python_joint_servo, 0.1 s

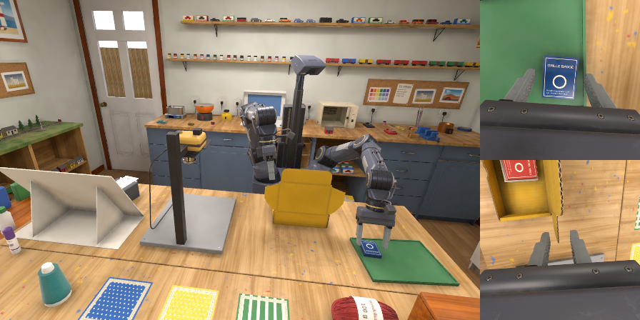R joints -14 35 2 50 -14 86 -78, 596 -142 218, 20 18 -96, 98 0 21, 30. L joints 4 57 22 42 -41 69 8, 719 217 42, 31 -1 -95, -7 -100 -1, 75. Torso joints 403. Base. Camera 1434 -185 627, -92 -9 -39, -11 99 3
right.servo_j([-0.243, 0.611, 0.042, 0.875, -0.238, 1.500, -1.354])
right.gripper.move(0.030)
left.servo_j([0.073, 0.989, 0.378, 0.736, -0.713, 1.211, 0.146])
left.gripper.move(0.075)
torso.move(0.403)
base.move(0.000, 0.000, 0.000)

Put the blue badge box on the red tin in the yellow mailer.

right.servo_j([-0.243, 0.610, 0.042, 0.876, -0.238, 1.499, -1.354])
left.servo_j([0.083, 0.999, 0.370, 0.766, -0.717, 1.170, 0.158])
left.gripper.move(0.076)
